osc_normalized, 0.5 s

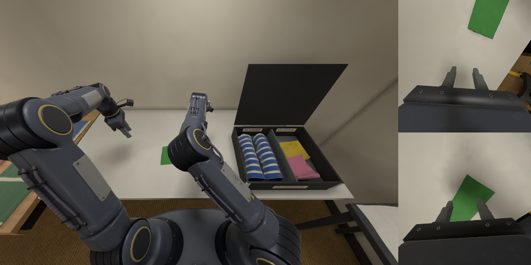R 536 22 111, -5 8 -100, -74 -68 -2, 57. L 493 359 182, 0 -14 -99, -94 -35 5, 39. Base. Head 0 49. Camera 52 2 686, 66 0 -75, 0 -100 0

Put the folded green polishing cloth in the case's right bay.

[-0.162, 0.147, -0.093, -0.040, -0.054, 0.499, -0.12, 0.000, 0.000, 0.000, 0.000, 0.000, 0.000, 0.29, 0.000, 0.000, 0.000, 0.000, 0.000]
